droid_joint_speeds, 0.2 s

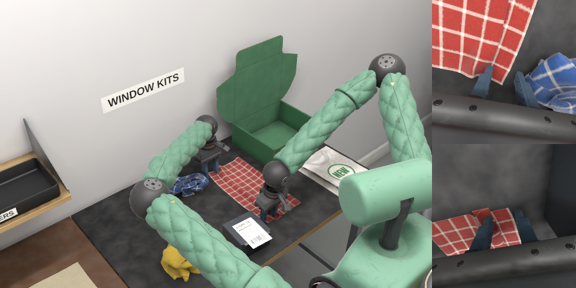R joints -56 144 51 135 91 -59 90, 551 -107 16, 11 0 -99, -1 100 0, 38. L joints 98 11 -103 73 106 -84 60, 868 -102 15, -12 0 -99, -1 100 0, 38. Torso joints 491. Base. Camera -289 776 1223, 63 -50 -59, -62 -78 -2

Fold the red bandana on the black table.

[0.01, 0.00, 0.01, 0.00, 0.01, 0.00, 0.00, 0.65, 0.00, 0.00, 0.00, 0.00, 0.00, 0.00, 0.00, 0.65, 0.000, 0.000, 0.000, 0.00]
